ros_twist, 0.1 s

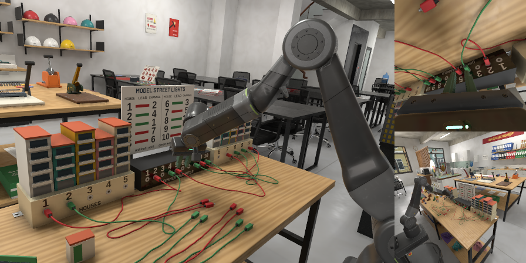R 695 34 100, 46 -22 -86, 43 90 -1, 20. Base. Camera 50 663 466, 66 -71 -26, -71 -70 8

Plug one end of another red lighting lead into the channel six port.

twist: {linear: {x: -0.174, y: 0.021, z: -0.029}, angular: {x: 0.00, y: 0.03, z: -1.67}}
gripper: {position: 0.020}
cmd_vel: {linear: {x: 0.000, y: 0.000}, angular: {z: 0.00}}
